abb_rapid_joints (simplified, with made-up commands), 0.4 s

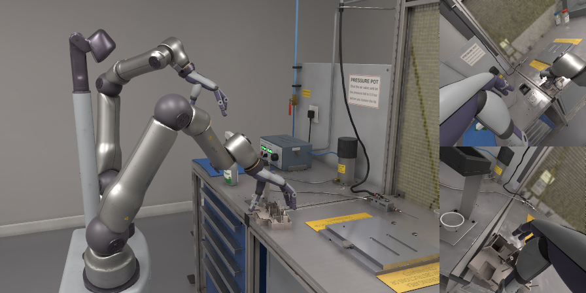R joints -24 27 120 -86 30 95, 545 -81 948, 1 0 -100, 100 -1 1, 106, tips 17 -18 133, 29 120 135, 5 121 135, -18 120 131. L joints -52 1 92 -38 76 44, 375 116 1247, 0 0 -100, -99 13 0, 106, tips 17 12 136, 28 -115 137, 6 -116 138, -18 -116 134. Camera 70 -1231 1443, 25 94 -23, 97 -25 -1
T_ROB_R: MoveAbsJ [-23.6,27.2,119.5,-86.4,30.1,94.7], v10, fine, tool0;
T_ROB_R: g_MoveTo 105.6;
T_ROB_R: Set_thumb [16.7,-18.0,133.0];
T_ROB_R: Set_index [28.9,119.8,134.6];
T_ROB_R: Set_middle [5.5,120.9,134.9];
T_ROB_R: Set_ring [-18.1,120.5,130.8];
T_ROB_L: MoveAbsJ [-52.0,0.8,91.9,-37.8,75.7,43.7], v10, fine, tool0;
T_ROB_L: g_MoveTo 105.6;
T_ROB_L: Set_thumb [16.5,12.1,135.8];
T_ROB_L: Set_index [28.4,-114.9,137.3];
T_ROB_L: Set_middle [5.5,-115.6,137.8];
T_ROB_L: Set_ring [-17.6,-116.0,133.8];

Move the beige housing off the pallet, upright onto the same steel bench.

T_ROB_R: MoveAbsJ [-24.2,27.4,121.9,-89.6,32.4,101.8], v40, fine, tool0;
T_ROB_R: Set_thumb [16.6,-18.5,132.5];
T_ROB_R: Set_index [29.0,121.2,134.0];
T_ROB_R: Set_middle [5.5,121.9,134.4];
T_ROB_R: Set_ring [-17.9,123.3,129.8];
